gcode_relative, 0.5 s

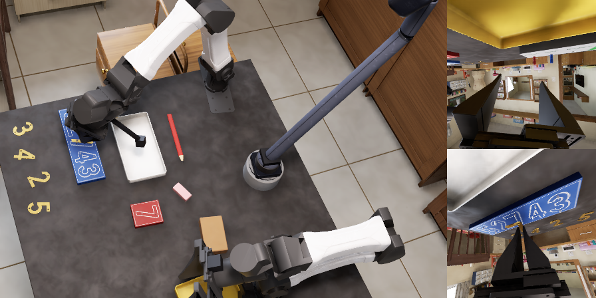R 441 -129 45, 57 -12 -81, 21 98 0, 7. L 277 302 86, 89 -10 -44, 23 94 25, 75. Camera 496 643 1339, -26 -46 -85, -96 21 18

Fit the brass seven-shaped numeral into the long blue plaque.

T1 G91 G1 X-0.5 Y-3.7 Z-10.8 A-0.2 B-0.9 C0.5 S0.0
